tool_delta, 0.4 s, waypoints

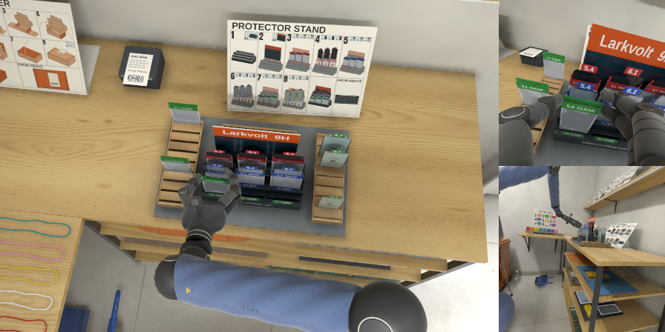R -95 1169 410, 12 42 90, 99 -15 -6, 66, tips 0 -45 177, 15 41 178, -15 45 178. Base. Camera 2200, 0 93 36, 100 0 0

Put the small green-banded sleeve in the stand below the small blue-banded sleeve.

R495500503501500500485t500503500i500500500m500495499 B500500500
